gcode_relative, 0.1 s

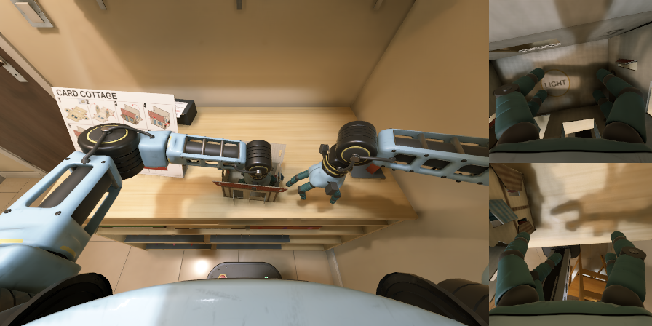R 347 -205 97, 1 7 -100, -11 -99 -7, 112, tips 19 -66 131, 19 66 131, -19 66 131, -19 -23 131. L 413 -48 19, 19 -6 -98, -29 -96 1, 74, tips 18 45 131, 19 -45 131, -19 -46 130, -19 45 131. Base. Head 0 54. Camera 124 0 553, 59 0 -81, 0 -100 0

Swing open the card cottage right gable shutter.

T1 G91 G1 X2.5 Y7.3 Z0.3 A0.0 B0.2 C0.0 S111.7
T2 G91 G1 X0.0 Y0.0 Z0.0 A0.0 B0.0 C0.0 S74.9
